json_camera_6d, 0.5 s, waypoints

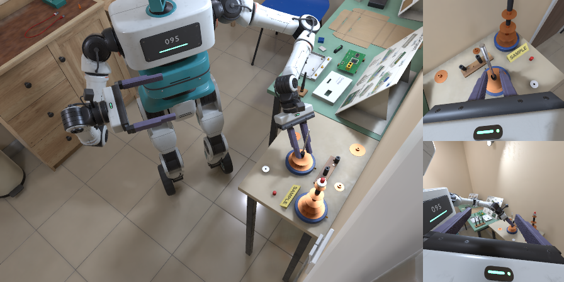R -136 -129 933, 94 -27 18, 32 88 -35, 128. L 332 41 1155, 32 89 32, -91 38 -18, 34. Base. Camera 1074, -8 -57 -82
{"right": {"position": [-0.136, -0.129, 0.933], "rotation": [0.067, -0.391, -0.918, 0.322, 0.879, -0.352], "gripper": 0.128}, "left": {"position": [0.332, 0.041, 1.155], "rotation": [0.278, 0.232, -0.932, -0.907, 0.384, -0.175], "gripper": 0.034}, "base": [0.000, 0.000, 0.000]}

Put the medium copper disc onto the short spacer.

{"right": {"position": [-0.136, -0.129, 0.934], "rotation": [0.066, -0.391, -0.918, 0.320, 0.880, -0.352], "gripper": 0.128}, "left": {"position": [0.326, 0.003, 1.162], "rotation": [0.277, 0.233, -0.932, -0.911, 0.371, -0.178], "gripper": 0.031}, "base": [0.000, 0.000, 0.001]}
